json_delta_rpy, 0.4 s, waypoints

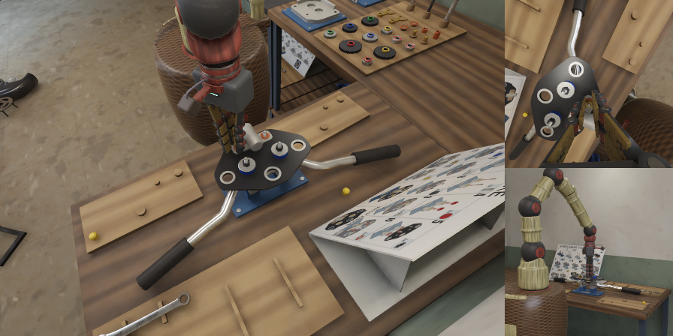R 443 -97 990, 0 0 -100, -86 -51 0, 13. Camera 807 -196 1422, -54 20 -82, 43 90 -7

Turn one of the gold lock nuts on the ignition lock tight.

{"arm": {"position": {"x": -5.7, "y": -1.6, "z": 0.5}, "rotation": {"roll": 0.0, "pitch": 0.1, "yaw": -39.3}, "grip": 0.06}}
